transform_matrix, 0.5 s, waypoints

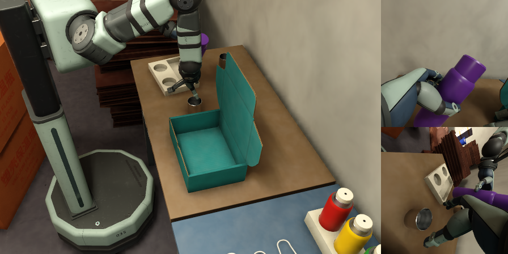R 397 -216 851, 30 -8 -95, 25 97 -1, 79, tips 12 -7 104, 20 85 106, 6 85 105, -8 34 55. L 481 -85 927, 2 -85 -52, -100 0 -5, 56, tips 12 -5 105, 17 -74 106, 3 -74 105, -11 -73 102. Base. Camera -126 -1094 1673, 36 61 -71, 87 -50 1
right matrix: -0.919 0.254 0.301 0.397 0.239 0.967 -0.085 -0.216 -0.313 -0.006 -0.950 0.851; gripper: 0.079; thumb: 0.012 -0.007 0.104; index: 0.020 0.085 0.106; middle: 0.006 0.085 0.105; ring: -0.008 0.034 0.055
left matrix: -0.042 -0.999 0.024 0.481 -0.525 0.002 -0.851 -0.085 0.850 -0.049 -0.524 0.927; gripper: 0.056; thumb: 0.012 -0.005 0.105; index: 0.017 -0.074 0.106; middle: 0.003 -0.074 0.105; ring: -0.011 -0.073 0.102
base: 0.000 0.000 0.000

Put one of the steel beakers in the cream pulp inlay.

right matrix: -0.919 0.254 0.301 0.397 0.240 0.967 -0.084 -0.215 -0.312 -0.005 -0.950 0.851; thumb: 0.013 -0.006 0.104
left matrix: -0.075 -0.997 0.004 0.477 -0.855 0.062 -0.515 -0.010 0.513 -0.042 -0.857 0.914; gripper: 0.040; thumb: 0.014 -0.032 0.101; index: 0.018 -0.059 0.105; middle: 0.003 -0.064 0.104; ring: -0.010 -0.068 0.102
